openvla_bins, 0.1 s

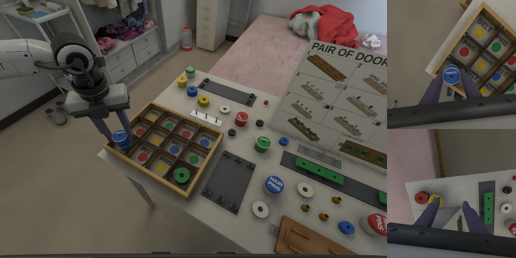R 698 100 446, 0 62 79, -71 55 -44, 62. L -226 18 527, 0 62 79, 97 -20 16, 47. Base. Head 0 52. Camera 505, 0 -62 -79

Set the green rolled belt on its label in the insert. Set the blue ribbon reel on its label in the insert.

128 128 128 128 128 128 124 128 131 132 128 128 128 81 128 128 128 128 128
